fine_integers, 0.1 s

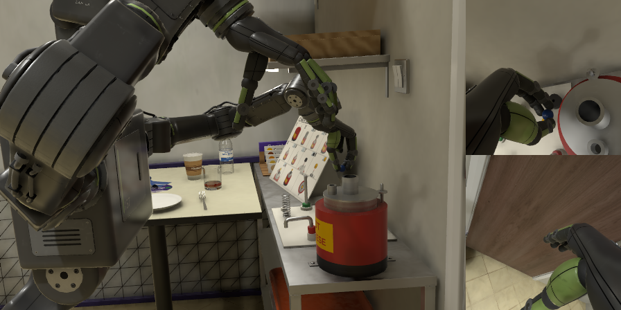R 379 -210 424, 0 0 -100, 100 0 0, 96, tips 15 -12 123, 21 106 124, 4 106 125, -13 107 122, -28 104 102. L 542 315 234, 0 0 -100, -86 -51 0, 10, tips 15 -35 124, 24 -60 125, 6 -59 125, -10 -43 56, -22 -42 51. Base. Camera 356 -837 501, -7 98 -19, 100 6 -6
37912,-20982,42355,-22213,-22188,49,9600,1495,-1203,12307,2111,10564,12424,395,10632,12533,-1254,10667,12163,-2815,10435,10223,54207,31487,23355,-27250,15564,-31,965,1516,-3470,12401,2367,-5965,12537,580,-5904,12508,-973,-4321,5566,-2197,-4195,5093,0,0,0

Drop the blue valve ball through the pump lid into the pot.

37896,-20968,42420,-22212,-22201,26,9600,1492,-1200,12307,2113,10562,12425,393,10631,12533,-1256,10666,12164,-2816,10434,10224,54895,27154,23993,-27327,15446,13,0,1611,-4775,11995,2198,-5185,12235,633,-5271,12264,-983,-4345,5552,-2165,-4196,5091,-9,-9,-1
